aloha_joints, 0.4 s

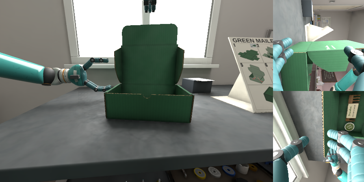R joints 147 31 -86 46 -77 96 49, 627 1 353, 34 0 -94, -94 3 -34, 35, tips 0 -27 145, 12 25 147, -12 25 147. L joints 84 65 -76 60 15 64 -117, 652 183 114, 24 -97 2, -6 1 100, 100, tips 0 59 145, 12 -58 147, -12 -58 146. Torso joints 396. Base. Camera 190 8 154, 97 9 -23, 9 -100 0
[1.474, 1.129, -1.323, 1.056, 0.260, 1.116, -2.049, 0.79, 0.000, 0.059, 0.145, 0.012, -0.058, 0.147, -0.012, -0.058, 0.146, 2.566, 0.534, -1.494, 0.808, -1.346, 1.667, 0.855, 0.28, 0.000, -0.027, 0.145, 0.012, 0.025, 0.147, -0.012, 0.025, 0.147, 0.396, 0.000, 0.000, 0.000]

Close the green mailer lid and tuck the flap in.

[1.519, 1.051, -1.341, 0.957, 0.213, 1.192, -2.010, 0.79, 0.000, 0.059, 0.145, 0.012, -0.058, 0.147, -0.012, -0.057, 0.146, 2.572, 0.419, -1.496, 0.657, -1.352, 1.672, 0.819, 0.28, 0.000, -0.027, 0.145, 0.012, 0.025, 0.147, -0.012, 0.026, 0.147, 0.396, 0.000, 0.000, 0.000]
